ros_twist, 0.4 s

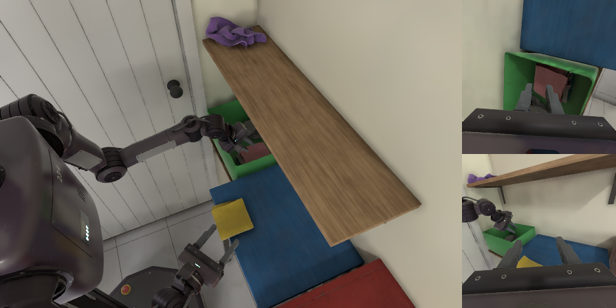R 399 -61 1038, 84 54 -9, 54 -84 0, 64. L 631 291 910, 60 0 -80, -80 -7 -60, 25. Base. Camera 335 -364 1800, 20 58 -79, 93 -38 -5

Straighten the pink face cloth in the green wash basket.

right_twist: {linear: {x: 0.000, y: 0.000, z: 0.000}, angular: {x: 0.00, y: 0.00, z: 0.00}}
right_gripper: {position: 0.064}
left_twist: {linear: {x: -0.008, y: 0.015, z: 0.001}, angular: {x: -0.34, y: 0.02, z: 0.47}}
left_gripper: {position: 0.024}
cmd_vel: {linear: {x: 0.000, y: 0.000}, angular: {z: 0.000}}
